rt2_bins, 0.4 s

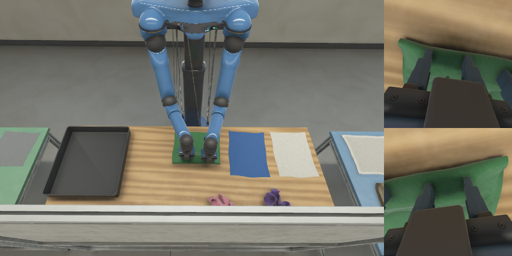R 531 -42 39, 1 0 -100, -1 -100 0, 50. L 548 92 39, 0 0 -100, 0 -100 0, 50. Base. Camera 1092 -20 1278, -54 1 -84, 0 100 1

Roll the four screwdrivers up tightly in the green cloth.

0 126 128 128 128 128 128 121 125 128 128 128 128 128 119 128 128 128
